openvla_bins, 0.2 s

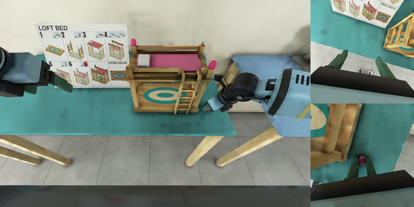R 248 20 594, -16 35 92, 87 -40 30, 20. L -276 -40 329, -3 21 98, 100 -5 4, 84. Base. Head 0 53. Camera 506, 0 -60 -80

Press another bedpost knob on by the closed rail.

128 128 128 128 128 128 1 128 128 128 128 128 128 194 128 128 128 128 128
